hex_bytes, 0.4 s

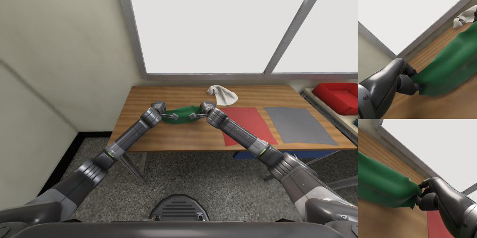R 146 528 507, -1 93 37, -1 -37 93, 0, tips 20 55 118, 21 90 128, 4 43 123, -12 69 122, -28 71 109. L -94 527 504, 2 93 36, -5 36 -93, 1, tips 12 -34 125, 24 -47 125, 3 -53 127, -13 -47 122, -28 -49 109. Base. Head 0 49. Camera 1445, 0 76 65, 100 0 0

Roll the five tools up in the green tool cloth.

8047B784C5D17FA7F2FFF80080080080080080080080080080080080080080080080585084FA377EB809FFF800800800800800800800800800800800800800800800800800800800800
